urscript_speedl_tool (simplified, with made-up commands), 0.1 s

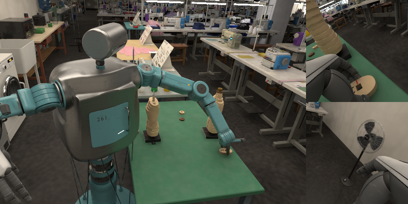R -311 443 386, 24 95 19, 62 0 -78, 96, tips 15 -11 123, 21 103 125, 4 104 125. L 482 848 1044, 31 95 2, 6 0 -100, 37, tips 15 -22 124, 22 -73 125, 5 -74 125. Base. Camera 866, 2 46 89, 100 -4 0

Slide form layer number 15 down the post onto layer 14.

right: speedl(in_tool([0.000, 0.000, 0.000, 0.00, 0.00, 0.00]), a=5)
right: rq_move(0)
right: set_thumb([0.000, 0.000, 0.000])
right: set_index([0.000, 0.000, 0.000])
right: set_middle([0.000, 0.000, 0.000])
left: speedl(in_tool([0.017, -0.001, -0.054, 0.00, 0.00, 0.00]), a=5)
left: rq_move(197)
left: set_thumb([0.000, 0.000, 0.000])
left: set_index([0.000, 0.000, 0.000])
left: set_middle([0.000, 0.000, 0.000])
set_base([0.000, 0.000, 0.00])
